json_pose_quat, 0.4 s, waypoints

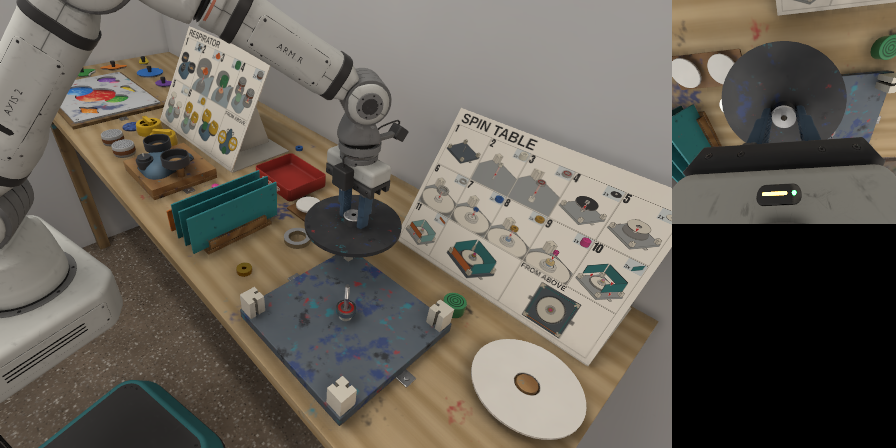R 480 -398 980, 0 1 -100, -22 -98 -1, 36. Base. Camera -61 -725 1443, 66 44 -61, 58 -81 4
{"arm": {"position": [0.480, -0.398, 0.980], "rotation": [0.003, -0.994, 0.110, 0.002], "gripper": 0.036}, "base": [0.000, 0.000, 0.000]}

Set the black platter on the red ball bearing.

{"arm": {"position": [0.356, -0.473, 0.979], "rotation": [0.003, -0.994, 0.110, 0.003], "gripper": 0.026}}
